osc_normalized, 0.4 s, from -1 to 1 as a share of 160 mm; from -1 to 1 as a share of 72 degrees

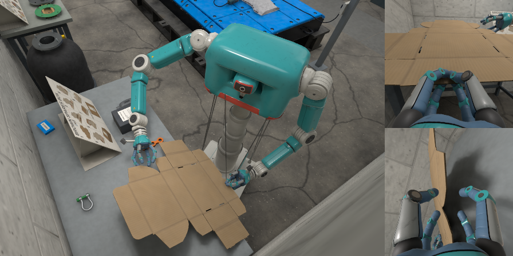R 590 -222 955, 68 69 -23, -40 9 -91, 56, tips 0 -34 123, 34 0 123, 0 35 123, -34 0 123. L 414 129 810, 85 -52 12, -44 -56 70, 0, tips 0 5 122, 8 0 123, 0 -9 122, -9 0 123. Base. Camera 965 198 1953, -53 -28 -80, -52 85 5

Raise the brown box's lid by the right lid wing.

[0.159, 0.202, 0.025, 0.000, 0.000, 0.000, 0.12, 0.000, 0.000, 0.000, 0.000, 0.000, 0.000, 0.000, 0.000, 0.000, 0.000, 0.000, 0.000, 0.000, 0.000, 0.000, 0.000, 0.000, 0.000, 1.00, 0.000, 0.000, 0.000, 0.000, 0.000, 0.000, 0.000, 0.000, 0.000, 0.000, 0.000, 0.000, 0.000, 0.000, 0.000]
